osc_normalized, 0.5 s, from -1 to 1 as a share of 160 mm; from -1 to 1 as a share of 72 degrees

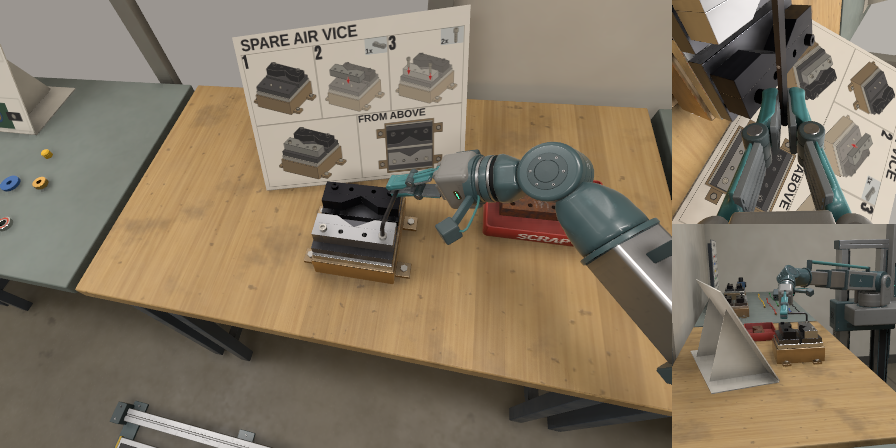R 660 -555 140, 85 -18 -50, 49 -10 87, 4. Base. Camera 610 -182 638, 23 -48 -84, -96 -24 -12

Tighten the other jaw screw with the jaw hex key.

[-0.075, 0.019, -0.004, -0.001, 0.001, -0.116, 1.00, 0.000, 0.000, 0.000]
